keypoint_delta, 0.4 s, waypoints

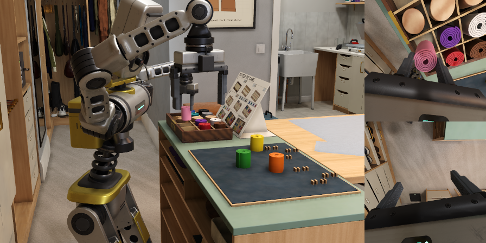R 39 211 1028, 0 100 0, 90 0 43, 110. L 15 459 2092, 0 100 -1, 91 0 -41, 48. Base. Camera 602, 0 24 97, 100 1 0

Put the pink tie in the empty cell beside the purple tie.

R500500500 L501532502495500502503499498 B500500500
